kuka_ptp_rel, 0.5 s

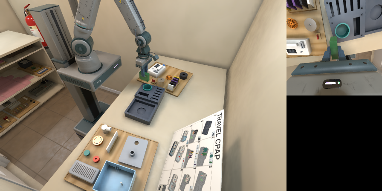R joints -32 22 -20 130 17 30 7, 426 92 139, 0 1 -100, -15 -99 -1, 22. Torso joints 537. Base. Camera 749 -572 679, -32 63 -71, 90 43 -2

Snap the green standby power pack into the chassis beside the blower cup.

PTP_REL {A1 15.81, A2 4.89, A3 2.13, A4 -4.95, A5 1.45, A6 0.36, A7 -22.42}
GRIP(17.9)
SET_torso({t1 -1.1})
